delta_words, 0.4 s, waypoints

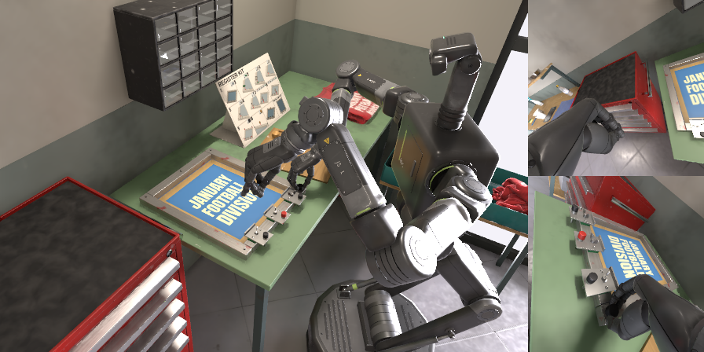R 180 933 1148, 0 100 0, -98 0 -22, 16, tips 15 30 124, 24 61 125, 7 60 124, -10 42 56, -22 41 51. L 25 574 700, 0 100 0, 100 0 -2, 0, tips 13 -49 121, 21 -45 123, 5 -50 125, -12 -51 122, -28 -88 110. Base. Camera 975, 3 61 79, 100 -5 0

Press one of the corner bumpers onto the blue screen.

R up 2 ccw 1 close 14t500499500i500499500m500499500r500500500l500500500 L away 1 tipaway 0 open 1t508467477i498519489m500512494r500500500l500501501 B500500500
